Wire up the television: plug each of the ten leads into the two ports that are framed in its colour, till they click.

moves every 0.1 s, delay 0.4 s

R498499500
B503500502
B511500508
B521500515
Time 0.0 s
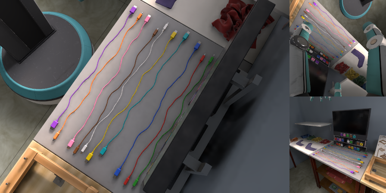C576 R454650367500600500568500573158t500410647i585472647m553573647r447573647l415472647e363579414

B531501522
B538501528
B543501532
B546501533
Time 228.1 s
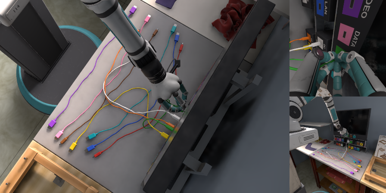C576 R532757306552568449498441420004t500483646i505493643m507504644r496504643l485500647e451628363

hold
hold
hold
hold
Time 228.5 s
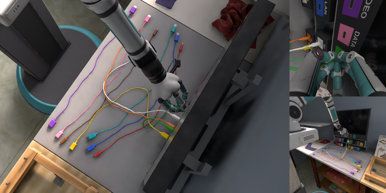C576 R532757306552568449498441419004t500483646i505493643m507504644r496504643l485500647e451628363

R501500498
hold
R501501497
hold
R500499496
R500498496
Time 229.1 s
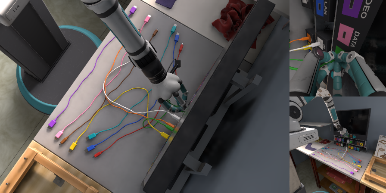C576 R532757306552568449498441419005t500483646i505493643m507504644r496504643l485500647e451628363

R501498497
hold
hold
R501500497
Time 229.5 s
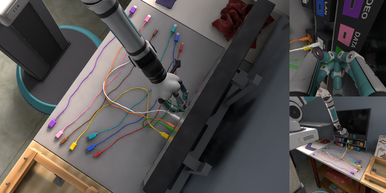C576 R532757306552568449498441419005t500483646i505493643m507504644r496504643l485500647e451628363

hold
hold
hold
R503498496t500512493i487508491l523503486
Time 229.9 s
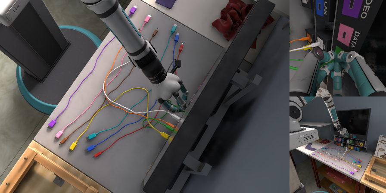C576 R532757306552568449498441419005t500483646i505493643m507504644r496504643l485500647e451628363

R504498495t500508495i494505495m492495494r505495494l516501490
R504497495500500499500t500500499i507501501m501507500r496506501l502497497
R503497495t500494501i516498503m507515502r490515503l492494499
Rt500493501i517498504m508516503r490515504l491493500
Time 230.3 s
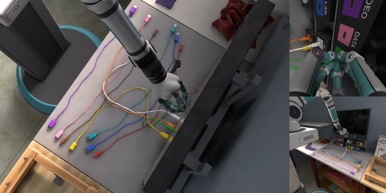C576 R532757306552568449498441419005t500483646i505493643m507504644r496504643l485500647e451628363

R502497496t500494501m510519505l492494501
Ri507501501m513522508l495494501
Rt500500501i506501502m514523509
R501497496498499498500t500501500i506502502m516524509l500498500
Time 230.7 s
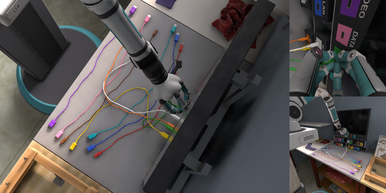C576 R533757305553568449498441419014t500478646i514492644m505505640r490512645l481498646e451629363

R501497497497498497500i506501502m518525509
R500498498496497495500m519525509l501500500
R499499498494496493500m519524508l501500500
R498499499494495493500i501500500m519521507l501500500
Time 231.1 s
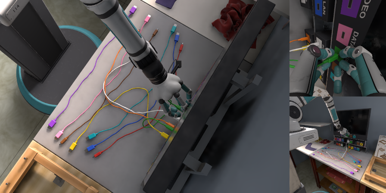C576 R533757305553568449498441420026t500475647i521492646m506511641r486520647l475492647e451629363

R497499500494495493500i498500500
R496499501494495492500m516516506l501501500
R496500502494495492500m514514505
R496500502494495492500m511510504
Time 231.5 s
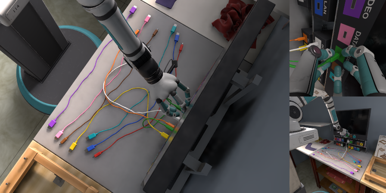C576 R531758306561559447497435424034t500475647i526493647m513522645r486520647l476492647e452631361

R495501502494495492500m509506503
R494502503494495491500m505502502
R494502503494495492500t500502500i497500500m497495499r501498500l502500500
R494502502496496493500t500505500i494501500m488487496r503496500l505501500
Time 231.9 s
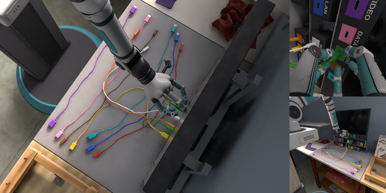C576 R530758307570548447495429430041t500475647i524493647m521530649r486520647l477493647e453634359

R495501502497497495500t500509500i491502500m486484496r505493500l508502500
R496500501498498497500t500505500i494502500m488485497r503496500l505502500
Rt500505500i494502499m490488498r503495500l505502500
Rt500504500i496502499m495494499r503496500l505502500
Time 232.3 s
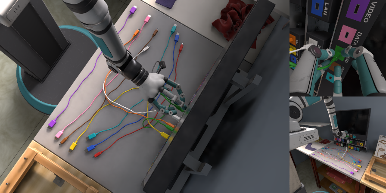C576 R528759308579535449492424435042t500476647i523493647m524531651r486519647l478493647e454640355

Rt500502499i497501499m498497498r502498499l502501499
Rt500505497i492503496m496494496r505494496l507502496
Rt500508495i488504493m493490493r507490493l512503493
Rt500505497i493502496m496495496r503495496l506502496
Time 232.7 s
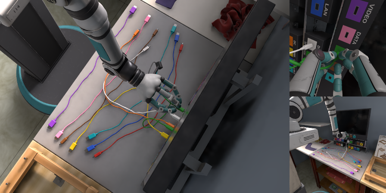C576 R527759308581531450490423437017t500484647i515495647m510514647r490513647l484495647e454641354

Rt500506497i492502495m496495496r504495496l509502495
R501499498t500507497i491503495m496494496r505494496l510503494
R503499497t500507496m495493495r505494495l511503493
R505498496t500508496i490504494m494492495r506493495l512503493
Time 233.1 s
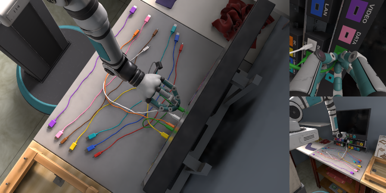C576 R527759308581531450490423437006t500487645i510497645m506509644r494508644l487496645e454642354

R506498495t500509495i488504493m493491494r507491494l514504492
R508498493t500510494i486505491m493490492r508490492l516504490
R509498492m493490492
R510499492
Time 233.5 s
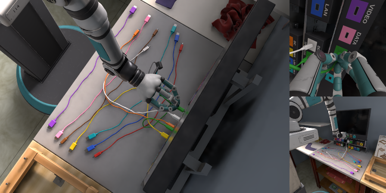C576 R528759308581531450490423437005t500488645i509497644m506508644r494507644l488497645e454642354

R510498492i487505492
R512498491
R514497490
R515496488
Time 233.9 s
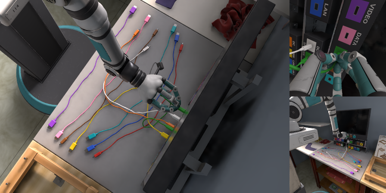C576 R529760308581531450491423436004t500488645i509496644m505507643r494507643l488496645e454642354

R501501498500500500500
hold
hold
hold
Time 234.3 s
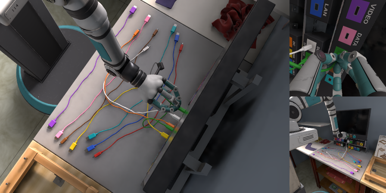C576 R529760308581532450491424436004t500488645i508496643m505507643r493506643l488496645e454643354

hold
hold
R501500498501500501500l515504491
R500500499t500506496i491504494m496495496r505494495l511503493
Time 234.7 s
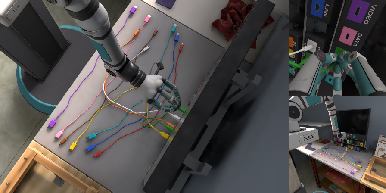C576 R529760308581532450491423436004t500488645i509496644m504507642r494507643l488497645e454642354

R497499500501500502500t500496499i503500499m503504500r499504500l500499498
R495498502502501503500t500488501i513496502m509512503r493512503l490496501
R491496504503501504500t500488502i514496503m510512504r491513504l488495502
R488493507504500506500l489496503
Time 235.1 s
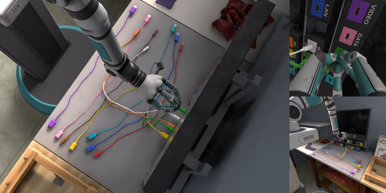C576 R529760308581533451492424436004t500488645i509496644m505507643r494507643l488497645e454642354

R485489508505500508500
R484484509506500509500
R481474509507502511500
R478467507508504512500
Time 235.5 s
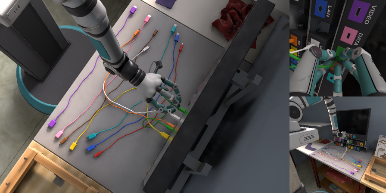C576 R526759310578540452496426433031t500476646i521493646m513518646r486519646l478493646e452636355

R476473503507509510500
R476485497506515508500
R477493493505518506500
R478496490504518504500t500498500i502499500m501502500r499501500l499500500
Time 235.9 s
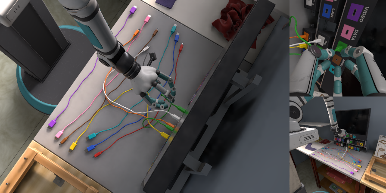C576 R518750313569556454505433426034t500475647i523492646m515520646r485520647l476492647e443619362

R478500489502519502500
R479502488501519501500m501501500
R481506488502519501500
R482508487502519501500
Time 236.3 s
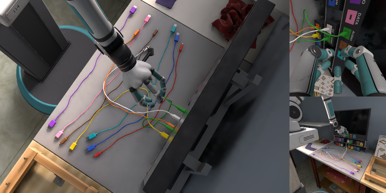C576 R507746311552565445493439421035t500475647i524492646m515520647r485520647l476492647e438612367

R482512487502519501500
R482515486502519501500
R482517486502519501500
R483519485502519501500
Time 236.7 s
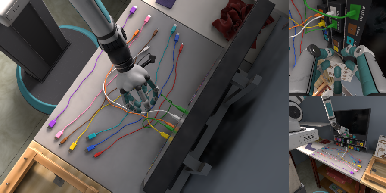C576 R499748305533568434471441425037t500473647i525492646m516521646r484521647l475492647e440614367

R484520485502519501500
R484520485502519500500
R484519485502519500500
R485519484502519500500
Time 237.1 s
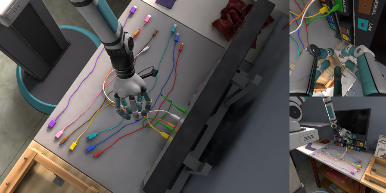C576 R491756299513570430452443434037t500473647i525492646m516521646r484521647l475492647e445620364

R485520484502519500500
R484521485502519499500
R484521486502518499500
R483521486502518499500
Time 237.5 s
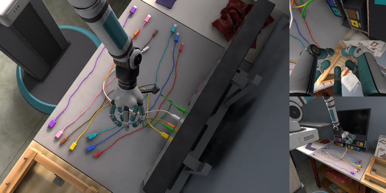C576 R485765292493572431435444448037t500473647i525492646m516521646r484521647l475492647e449629359

R483520486502519499500
R483520485502519499500
R483520486502518499500
R482519487502518499500
